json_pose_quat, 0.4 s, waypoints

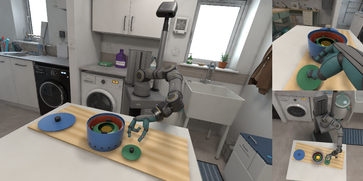R 620 -161 79, 53 -40 -75, -60 -80 0, 19, tips 13 17 104, 12 61 105, 5 36 62. Camera 1037 -278 422, -92 22 -33, 19 97 12
{"arm": {"position": [0.620, -0.161, 0.079], "rotation": [0.112, 0.889, -0.294, 0.334], "gripper": 0.019, "thumb": [0.013, 0.017, 0.104], "index": [0.012, 0.061, 0.105], "middle": [0.005, 0.036, 0.062]}}

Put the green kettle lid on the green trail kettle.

{"arm": {"position": [0.631, -0.169, 0.029], "middle": [0.005, 0.037, 0.063]}}
